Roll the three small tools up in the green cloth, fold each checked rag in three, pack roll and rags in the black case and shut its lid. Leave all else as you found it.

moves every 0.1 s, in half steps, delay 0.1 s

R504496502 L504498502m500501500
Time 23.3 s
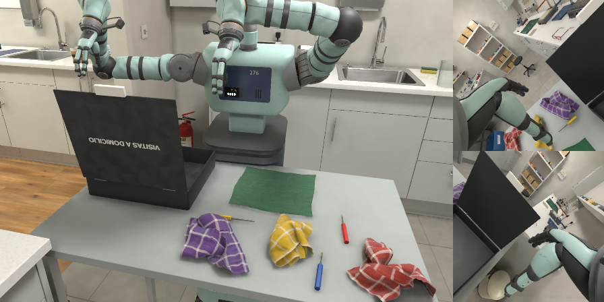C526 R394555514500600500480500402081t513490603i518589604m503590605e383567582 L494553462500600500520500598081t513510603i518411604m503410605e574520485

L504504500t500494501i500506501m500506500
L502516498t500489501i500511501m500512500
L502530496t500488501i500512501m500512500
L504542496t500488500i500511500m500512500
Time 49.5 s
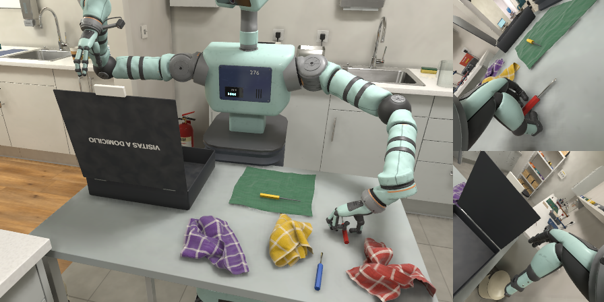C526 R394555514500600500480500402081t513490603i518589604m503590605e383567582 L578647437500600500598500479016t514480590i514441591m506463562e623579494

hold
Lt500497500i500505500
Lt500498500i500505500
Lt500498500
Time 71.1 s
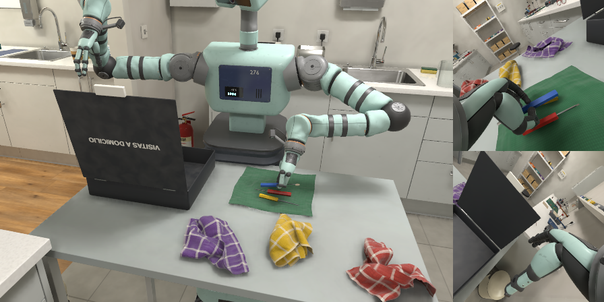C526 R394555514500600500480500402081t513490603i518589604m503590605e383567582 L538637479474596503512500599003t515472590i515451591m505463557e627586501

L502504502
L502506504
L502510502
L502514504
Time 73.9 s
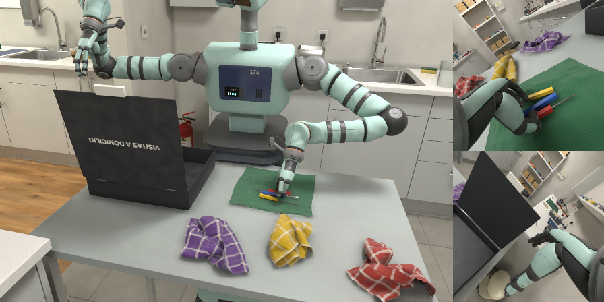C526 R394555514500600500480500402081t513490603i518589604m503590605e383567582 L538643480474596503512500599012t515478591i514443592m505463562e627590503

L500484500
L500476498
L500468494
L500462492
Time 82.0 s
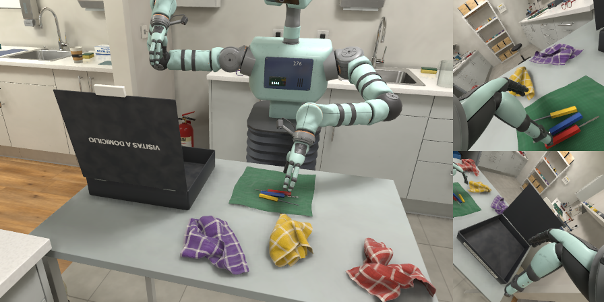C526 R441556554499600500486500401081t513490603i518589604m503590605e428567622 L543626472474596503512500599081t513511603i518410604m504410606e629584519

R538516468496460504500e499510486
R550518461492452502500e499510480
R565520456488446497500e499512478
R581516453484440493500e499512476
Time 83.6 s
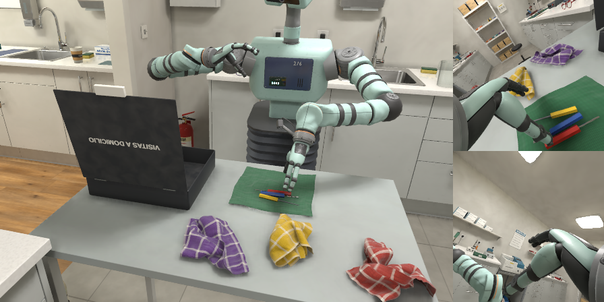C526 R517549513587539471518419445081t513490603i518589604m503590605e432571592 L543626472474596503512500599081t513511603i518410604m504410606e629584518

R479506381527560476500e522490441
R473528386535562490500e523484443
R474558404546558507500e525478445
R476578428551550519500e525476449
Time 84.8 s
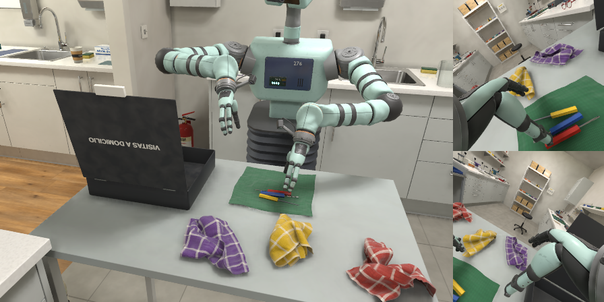C526 R502592484517596479471485406081t513490603i518589604m503590605e446556565 L543626472474596503512500599081t513511603i518410604m504410606e629584518

R490518527527498524500
R495510522521498517500
R497504516513498511500
R498500508506498504500
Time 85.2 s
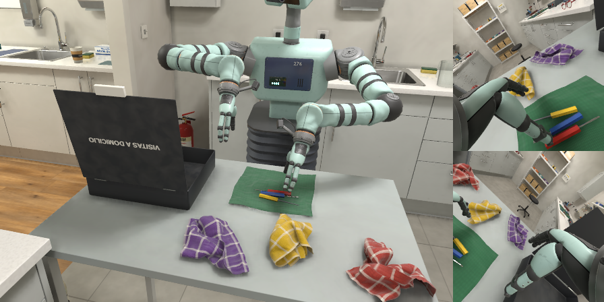C526 R499596489501600498473499404081t513490603i518589604m503590605e449553563 L543626472474596503512500599081t513511603i518410604m504410606e629584518

R500498504
hold
hold
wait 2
R502494502
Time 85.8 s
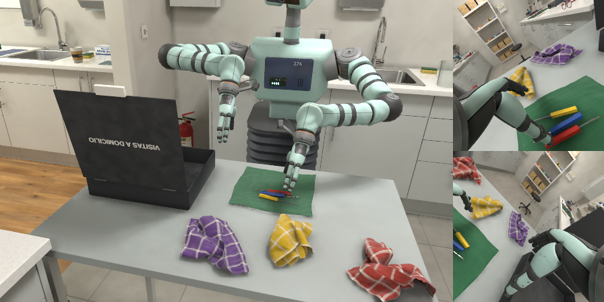C526 R499597490500600500474500403081t513490603i518589604m503590605e448553563 L543626472474596503512500599081t513511603i518410604m504410606e629584518

R504494504
hold
hold
hold
R502504498t500505501i500495501m500495500 L504496498500500498500t500490501i500505501m500505499
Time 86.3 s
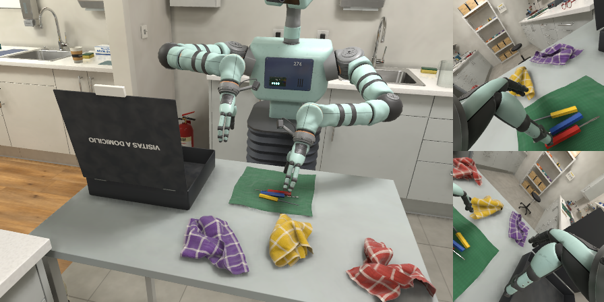C526 R499596490500600500474500403081t513490603i518589604m503590605e449552563 L543626472474596503512500599081t513511603i518410604m504410606e629584518

R504512492t500510501i500490501m500489500 L508496494498502496500t500485501i500511501m500510499
R505522486t500511501i500488501m500488500 L515496491498504494500t500485501i500513501m500512500
R507530482t500512500i500489500m500488500 L519496489498504494500t500487500i500512500m500513500
R509538477t500511500i500489500m500488500 L521496485498504492500t500487500i500512500m500513500
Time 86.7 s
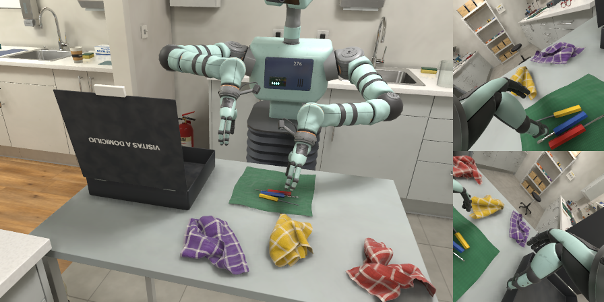C526 R500600487500600500474500403065t513500605i518577606m503578605e450556561 L545626470477597503514500599061t513496605i518423606m504422605e630583518

R512546473t500511500i500489500m500488500 L525494481499506488500t500487500i500511500m500512500
R510548473500502502500t500512500i500489500m500488500 L527494480499506488500t500489500i500512500m500512500
R510550473t500511500i500489500m500489500 L525494479497506488500t500497500i500507500m500511500
R510548473t500509500i500494500m500495500 L525496479497506488500t500497500i500506500m500505500
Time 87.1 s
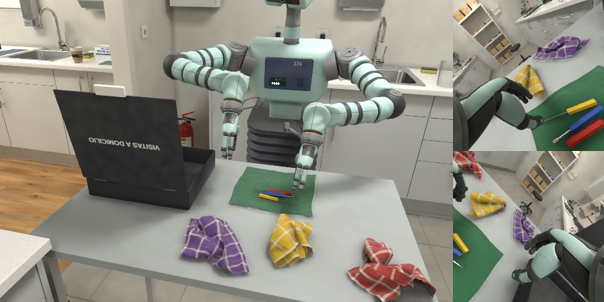C526 R502611481500600501473500404037t513514605i518564606m504563605e455563556 L551625466485599503518500598032t513482605i518438606m504437605e631580518

R510550473t500503500i500496500m500496500 L525498481497506488500t500501500i500502500m500499500
R510550475t500499500m500499500 L519508481497506490500t500495499i500504499m499500500
R509550479t500505499i500495499m500497499 L513518481499506490500t500499500i500502500m500502500
R509544483t500502500i500499500m500499500 L507522482498506492500t500498500i500502500m500501500
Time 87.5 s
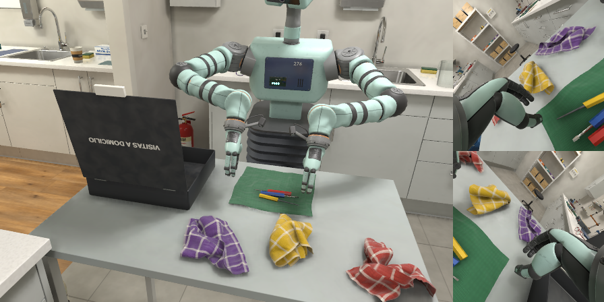C526 R504623474500600501473500404027t513519605i518558606m504559605e461571552 L556627461494600501523500597026t513480604i518442605m503440605e630580518

R507536486t500504499i500497499m500498499 L503520486496504494500t500495499i500504499m500502499
R505526490t500499500i500502500m500500501 L503516490498504494500t499500500i500499500m500501500
R504516496t500499500 L502510494i500498500
R502506500m500501500 L502504500498500498500t500502501
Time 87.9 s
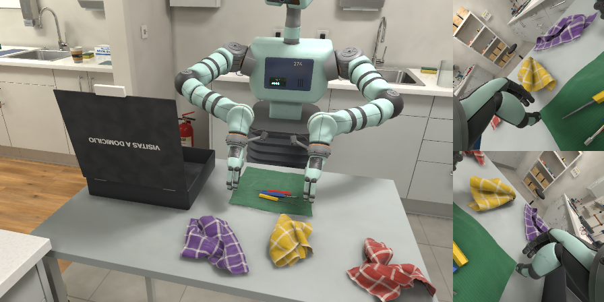C526 R505632471499600500473500404023t513522604i518556605m504557605e464575551 L557632457500600501526500596022t513477604i518444605m503442605e628582518

R500500502 L502500502
hold
R502496502
hold
hold
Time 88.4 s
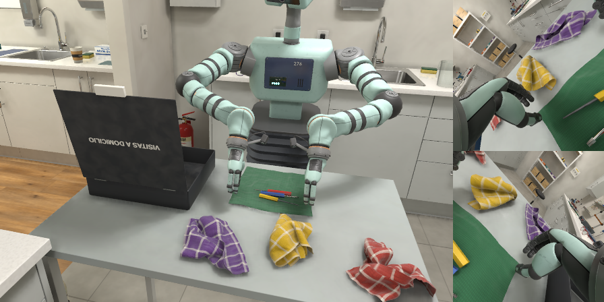C526 R505632471500600500473500404024t513521604i518558605m504558605e464575551 L557633457500600500526500597024t513479605i518442605m503442605e628582518

L500494504
hold
L500496502
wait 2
R500500502 L500500504
R500504502 L500504504
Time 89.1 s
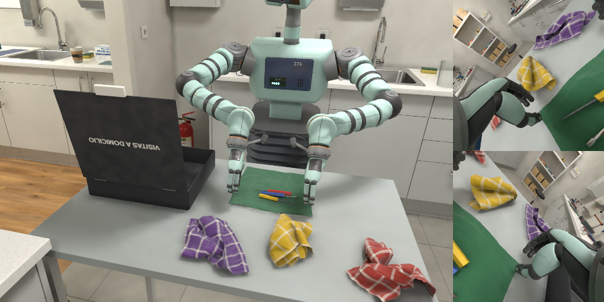C526 R505632471500600500473500404024t513521604i518558605m504558605e464575551 L557632457500600500526500597024t513479605i518442605m503442605e628582518

R502508504 L500508504
R502512504 L500512504
R502516504 L500516504
R502520504 L500518504
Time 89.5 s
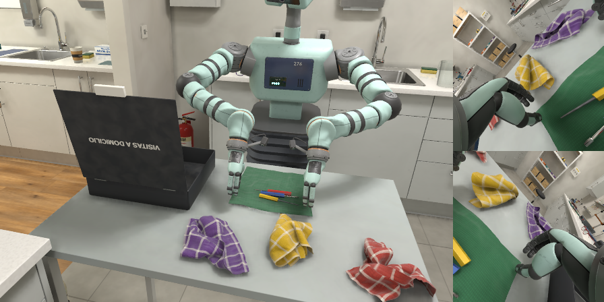C526 R505635471499600500473500404024t513521604i518558605m504558605e465577551 L557635457500600500526500597024t513479605i518442605m503442605e627584518

R502522504 L500520504
R500520504 L500520504
R500516502 L500518504
R502514502 L500514504
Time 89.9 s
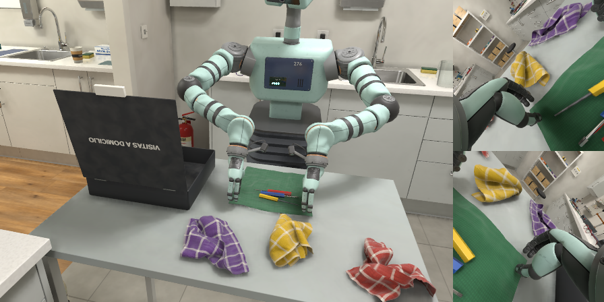C526 R506641471500600500473500404024t513521604i518558605m504558605e466580551 L556640458500600500526500597024t513479605i518442605m503442605e626586519

R502510504 L500508504
R500504504 L500504502
R500500502 L500502502
hold
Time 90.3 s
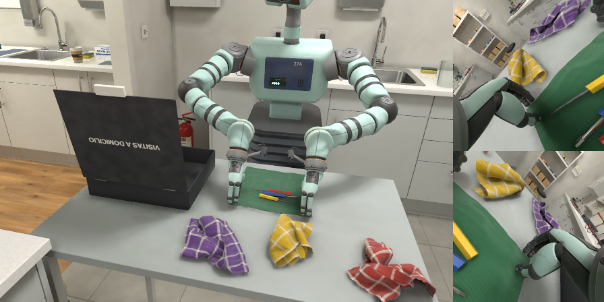C526 R506643471500600500473500404024t513521604i518558605m504558605e466581551 L556643458500600500526500597024t513479605i518442605m503442605e626587519

hold
hold
R502498504 L502498502
R502500504 L502500502
R500500502
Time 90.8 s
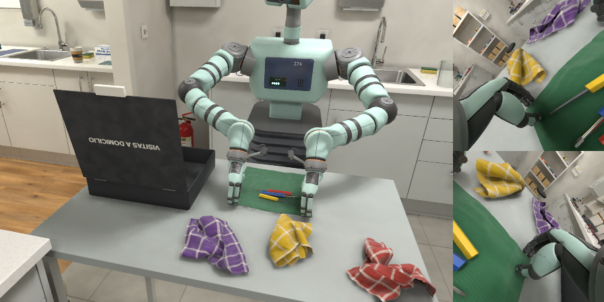C526 R506643472500600500473500404024t513521604i518558605m504558605e466582551 L556643458500600500526500597024t513479605i518442605m503442605e626588519

hold
hold
R502498504t500503500i500498500m500498500 L500498504t500496499i500502500m500502500
R502498506t500505500i500496500m500496500 L502498506t500494499i500504500m500505500
R502498506i500495500 L502498506
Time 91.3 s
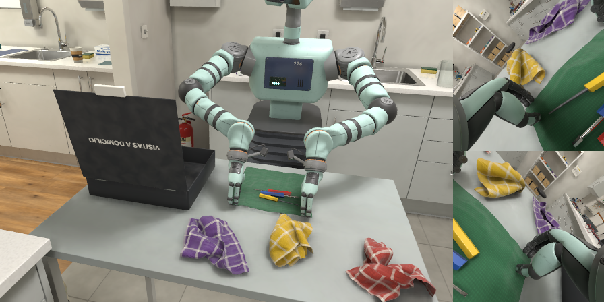C526 R506643472500600500473500404021t513523604i518556605m504556605e466582552 L556643458500600500526500597019t513476604i518444605m503444605e626588519

R502498506t500504500i500495500m500496500 L502498506t500496500i500504500m500505500
R502498506t500504500i500495500m500496500 L502498506i500504500m500505500
R502498506t500504500i500495500m500496500 L502498506t500497500i500504500m500504500
R502498506t500504500i500495500m500496500 L502498508t500497500i500504500m500505500
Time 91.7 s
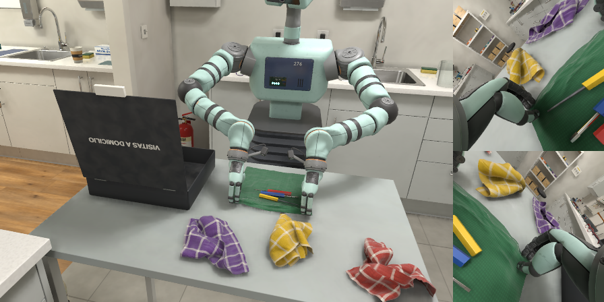C526 R506643473500600500473500404011t513527604i518550605m504551605e465582552 L556643459500600500526500597010t513472604i518449605m503450605e627588519

R502498506t500504500i500495500m500496500 Lt500497500i500504500m500505500
R502498506t500504500i500494500m500496500 L502498506t500497500i500505500m500505500
R500498506t500504500i500494500m500496500 L502498506t500497500i500505500m500505500
Rt500505500i500494499m500496500 Lt500497500i500505500m500505500
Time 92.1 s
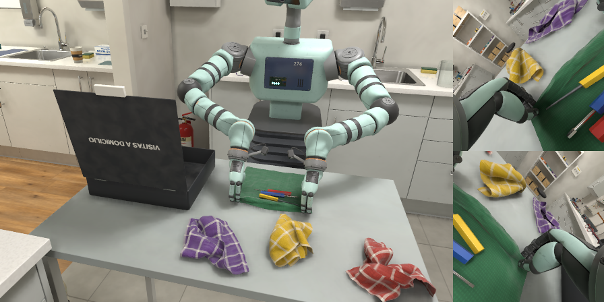C526 R506643474500600500473500404001t513531605i518544606m504546605e465582552 L557643460500600500526500597000t513468604i518454605m503456605e627588519

Rt500505500i500494498m500496500 L502498504t499497500i500505500m500505500
Rt500506500m500495500 Lt499496500i500505499m500505500
Rt500505500i500497499m500495500 Lt500495500i500506498
R500500502t500502499i499499500m500495500 Lt500496499i499502499m500501499
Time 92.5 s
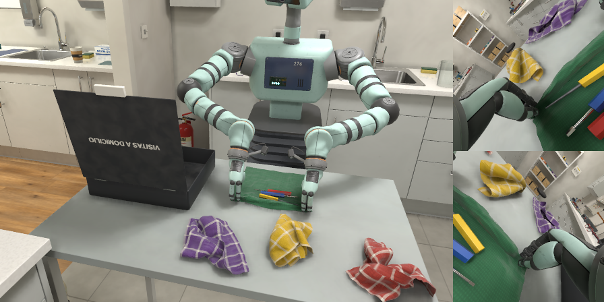C526 R506643474500600500473500404000t513533606i519543606m504542606e465582552 L557643460500600500526500597000t513468605i519457606m503460606e628588520

Rt501514495i498492497m500496498 Lt501487495i498509496m501505497
Rt502525490i498484493m501494496 Lt502477490i497516493m501508496
Rt504533485i498480490m501491494 Lt503471485i498520490m501511494
R500500502t504532485
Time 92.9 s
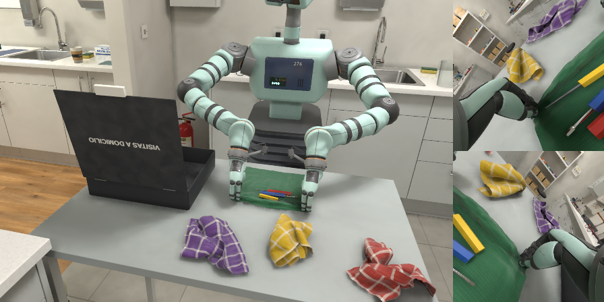C526 R507643474500600500473500404000t512534605i517542606m504541606e465582552 L557643460500600500526500597000t513467605i519458605m504461605e628588520

hold
hold
Rt505531485 Li498519490
hold
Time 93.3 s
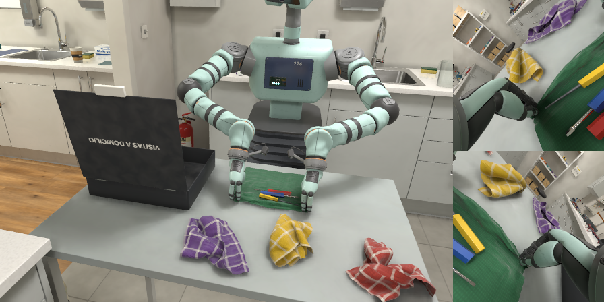C526 R507643474500600500473500404000t511536605i518541605m502541605e465582552 L557643460500600500526500597000t512467605i518458605m503462605e628588520

hold
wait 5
R498496502 L502494500
R498492504 L502490502
R500486506e498488498 L504486504e502488496
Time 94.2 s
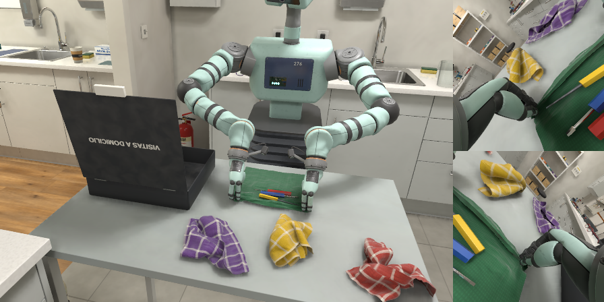C526 R506643474500600500473500404000t511536605i518541605m502541605e465581552 L557643460500600500526500597000t512467605i518458605m503462605e628588519

R500480508 L506480504
R500476508 L506476508
R499476512 L505476510
R501474512 L505474510
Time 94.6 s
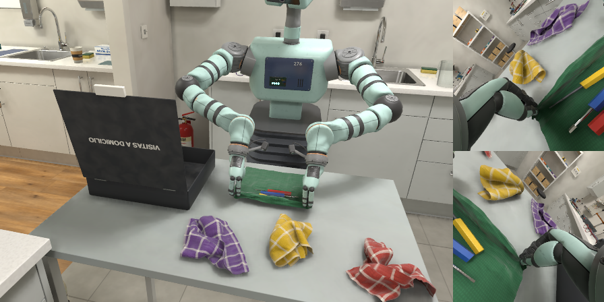C526 R507639476500600500473500404000t511536605i518541605m502541605e463578553 L557639462500600500526500597000t512467605i518458605m503462605e630585519

R501476512 L505476512
R501478512 L505478512
R501480512 L505480510
R499484510 L504484508
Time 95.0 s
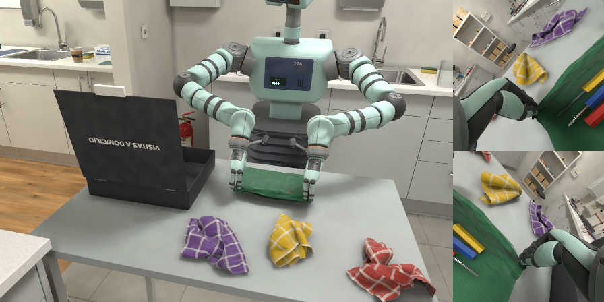C526 R507635478500600500473500404000t511536605i518541605m502541605e461576553 L558635464500600500526500597000t512467605i518458605m503462605e632583519

R500490506 L504490506
R500494504
hold
L502496500
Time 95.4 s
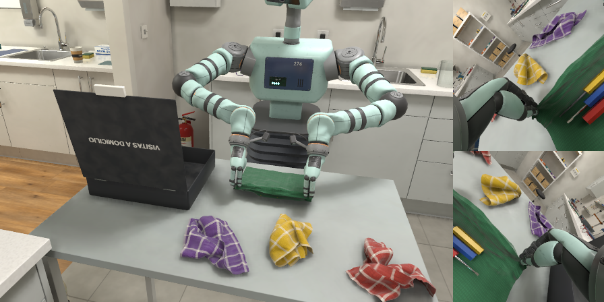C526 R507634478500600500473500404000t511536605i518541605m502541605e461576553 L558634465500600500526500597000t512467605i518458605m503462605e633583519

hold
hold
hold
hold
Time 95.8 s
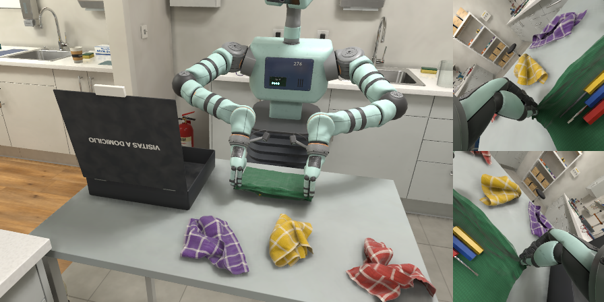C526 R507634478500600500473500404000t511536605i518541605m502541605e461576553 L558634464500600500526500597000t512467605i518458605m503462605e632583519

hold
R500496506498500500500 L504494506498500502500
R501494510494500502500 L505494510494500502500
R501490516492500504500 L507492512490500501500
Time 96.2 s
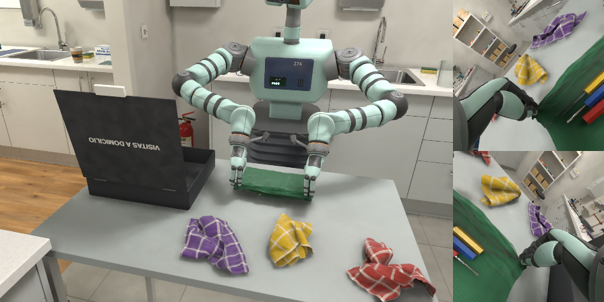C526 R508633479499600498473498404000t511536605i518541605m502541605e460576554 L558633465499600498526502597000t512467605i518458605m503462605e634583519

R503490520490500503500 L509490517488500503500
R503490524486500505500 L509490523486500505500
R504490526482500505500 L510492527484500505500
R504496528480500507500 L510494527480500505500
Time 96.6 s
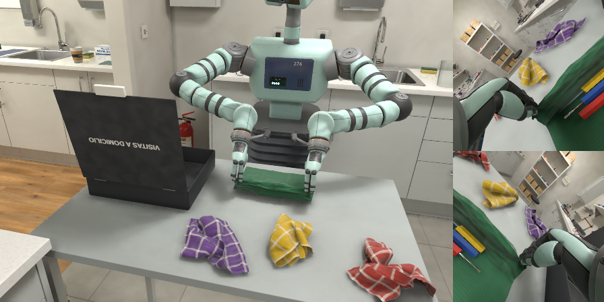C526 R509632483497599487474487404000t511536605i518541605m502541605e457577556 L560632469496599487526514596000t512467605i518458605m503462605e639585521

R504500530480500507500 L510498529478500505500
R506502530480500507500 L512502529480500505500
R506504528480500507500e495520510 L510506527480500505500
R504508528480500507500e497522510 L510508527480500505500
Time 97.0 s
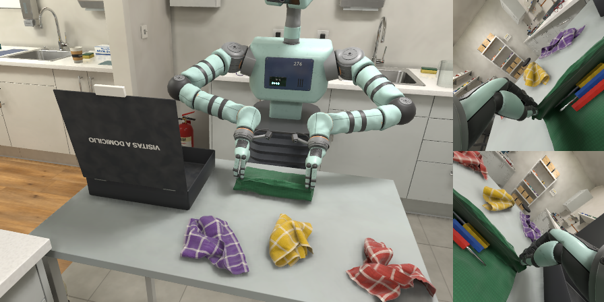C526 R510632489492596472475471408000t511536605i518541605m502541605e455581559 L561632475492595471525530592000t512467605i518458605m503462605e644590524

R504510526480500505500 L511510525480500505500
R505512522484500505500 L509510521482500505500e511520515
R503510518486500505500 L507508518486500503500
R501506516490500503500 L507506514490500501500
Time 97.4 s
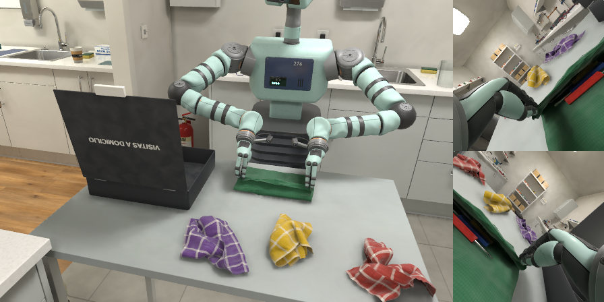C526 R511635493489591460476458412000t511536605i518541605m502541605e455587561 L562635479489591459524542587000t512467605i518458605m503462605e647595528

R501504512492500502500 L505504510492500502500
R500500506
hold
hold
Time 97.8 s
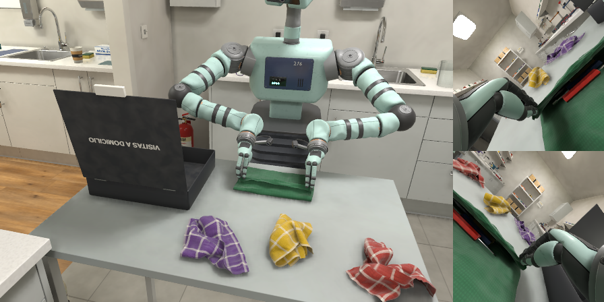C526 R512635494488589456477455414000t511536605i518541605m502541605e455589562 L563635480488589456524545586000t512467605i518458605m503462605e648597529

R498500504498500502500 L504500502498498500500
R500502506 L504502504496498500500
R499504510496500502500 L504502506494500502500
R499506512494502502500 L505504510494500502500
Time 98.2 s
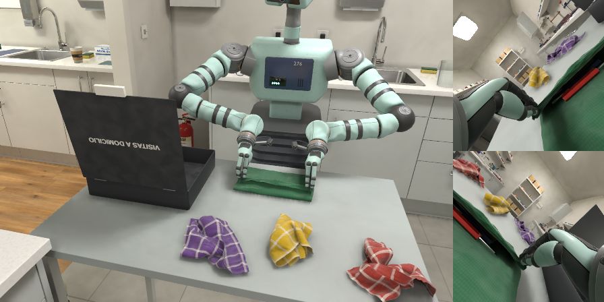C526 R512636495488588455477453415000t511536605i518541605m502541605e455590563 L563636481487588454523547585000t513467605i518458605m503462605e648598530

R501508512492502504500 L507508512492500502500
R501510514490500503500 L507510512490500501500
R501512514490500503500 L505512512490500501500
R501512514492500504500 L505514512492500502500
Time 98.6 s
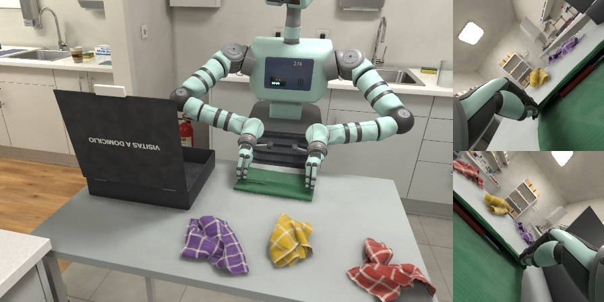C526 R512639497486585449478447418000t511536605i518541605m502541605e456594565 L564639483486585449522553582000t513467605i518458605m503462605e649602532

R499512512494500502500e504508502 L506512508492500502500
R500510508494500502500 L504510506494500502500
R500506504 L504506506496500502500
R498504504498500502500 L504504504
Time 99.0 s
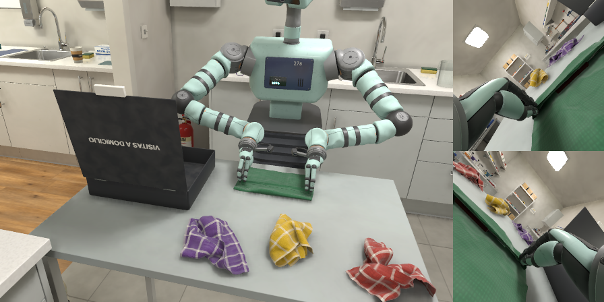C526 R513641499485583446478444420000t511536605i518541605m502541605e457596565 L564641485485582445522557579000t513467605i518458605m503462605e649604534

hold
hold
hold
Rt504526488i498484492m502493496 Lt503475488i498516492m501506496
Rt503511495i499497498m502502498 Lt502489495i499504497m500496499
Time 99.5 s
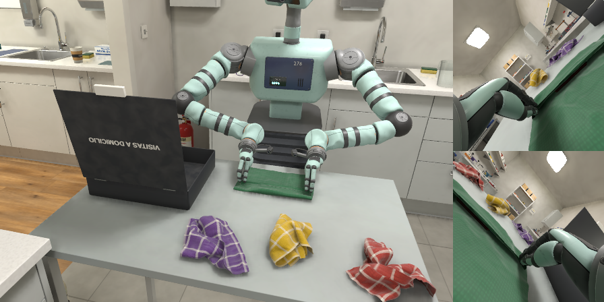C526 R513642499485582445479443421000t511536605i518541605m502541605e457596565 L564642485484582445522557579000t513467605i518458605m503462605e649604534

Rt502493499i500510500m501512500 Lt500505499i500490500m500489499
Rt501485499i500516501m501514500 Lt500512500i500484501m500483501
Rt502483499i500515499m501513500 Lt499514501i500486500m501484501
Rt500489500i500508500m500506500 Lt500509501i500493500m501491501
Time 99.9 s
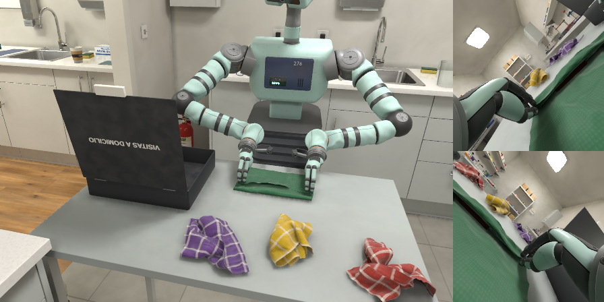C526 R512642499485582445479443421013t513528604i518553606m503553605e457596565 L564642485485582445522557579013t513473604i518447606m503449605e649604534

Ri500502500
Lt500505500i500501500
Rt500495501i500499500
Lt500505501
Rt500495502 Lt499506501
Rt500494502
hold
Lt500506501
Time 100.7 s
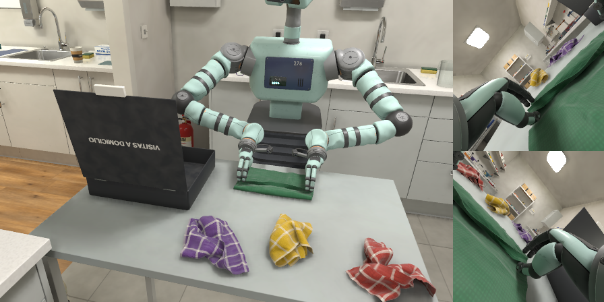C526 R512641499485582445479443421021t513524604i518557605m503557605e457596565 L564641485485582445521557579021t513477604i518443605m504443605e649604534

Rt500493501 Lt500507501
hold
Rt500492501
Lt500507502
Rt500492501 Lt500508502
R502498506t500491501 L502498504t500515501i500494500m500494500
R503494510 L503494510t500522500i500488500m500488500
R503486514502500500500 L503488516t500530498i500484500m500485500e502496498
R505478520506498498500 L503480520504500498500t500529497
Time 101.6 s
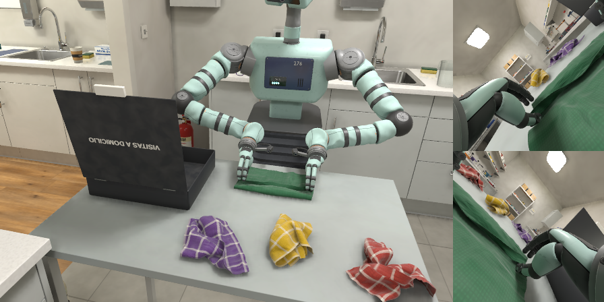C526 R513641500485582445479443421025t513519605i518557605m503557605e456596566 L565640486485582445521557579036t513484605i518435606m504435605e650604534

R503468520510494497500t500501500 L503472520512500495500t500525496
R499460516516488497500t500505500e474452496 L501464518518500495500t499516496
R495462510518482497500t500506499 L493462514520500495500t499498500
R490470499512476499500 L482470505520500493500t500487503
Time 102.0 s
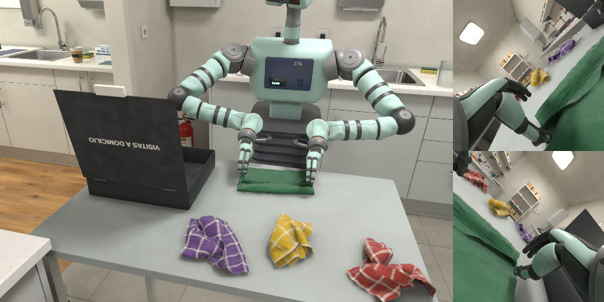C526 R513634504490588453483452414026t513519605i518557605m503557605e451588566 L565634490487588454523548585071t513511601i518426606m504427605e650601532

R482476493508472500500 L476476501518500493500t500486503
R481480491508472500500 L474478498518500495500
R481480489508470500500 L472480496518500495500t500495500e467480478
R483480489506470500500 L474482496518500495500e465480478
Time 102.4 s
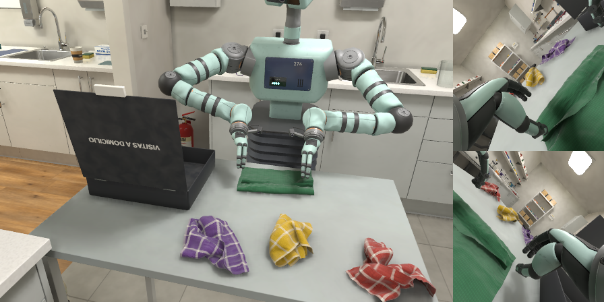C526 R510630502499591458502458409023t513522604i518557605m503557605e443574570 L560630490491594468525533591057t513497605i518426606m504427605e643598528

R483482489506472498500 L474482496518500495500e467484480
R481482489508472498500 L474482496518500495500e465484480
R481480489508470500500 L476482495518500495500
R483482489508470500500 L476484497518500495500
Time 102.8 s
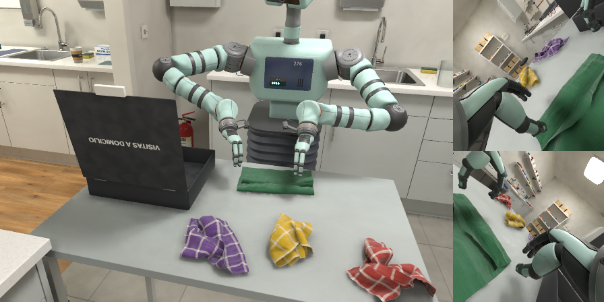C526 R505626499508593464523463410023t513522604i518557605m503557605e439563574 L554627489495598482526519595056t513495604i518426606m504427605e636594523

R485486487506470500500 L478486497516500497500
R487492483504470500500 L478492495514500497500
R489498481504470500500 L482496493514500497500
R491502481504470502500 L484498495514500497500
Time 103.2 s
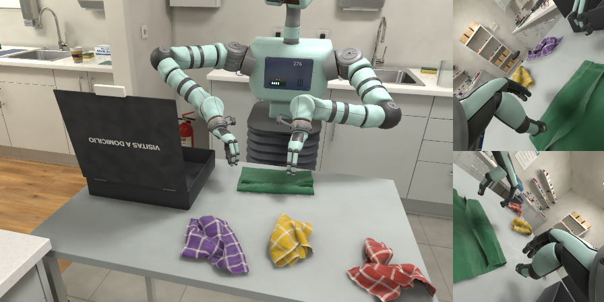C526 R502624496515594470543467416023t513522604i518557605m503557605e440555574 L548625488499600495526506596056t513495604i518426606m504427605e629591521

R491504481504472502500 L484498495512500497500
R491504481502472502500 L484500495512500497500
R491504479502470502500 L484500495512500497500
R489504479504470502500 L484500495512500497500
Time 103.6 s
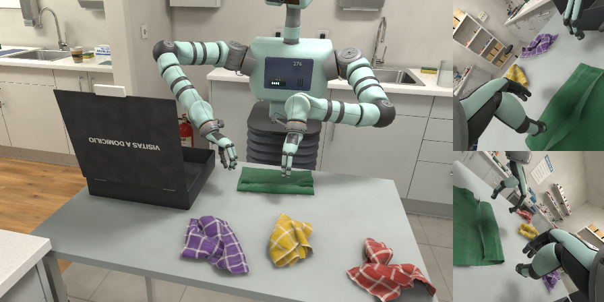C526 R499626491519595476562469428023t513522604i518557605m503557605e445550568 L545626487502600505526495596056t513495604i518426606m504427605e623589520

R489504479504470502500 L484500495512500497500
R491504481502472502500e528510466 L486500495512500497500
R491504481502472502500 L486500495512500497500
R491506481504470502500 L484500495510500497500
